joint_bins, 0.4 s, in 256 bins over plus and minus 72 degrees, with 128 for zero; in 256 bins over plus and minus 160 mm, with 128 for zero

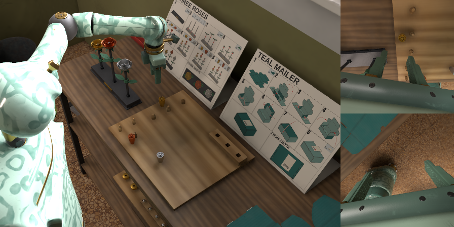R joints 95 57 -77 91 131 -124 77, 521 -355 226, 0 0 -100, 0 -100 0, 110. L joints 97 82 -93 92 122 -103 52, 437 523 160, 0 0 -100, 16 -99 0, 42. Torso joints 296. Base. Camera 312 -566 1127, 11 67 -73, 99 -17 -1

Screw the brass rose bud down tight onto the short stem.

127 128 128 128 128 128 128 255 119 119 120 120 117 150 92 98 129 128 128 128
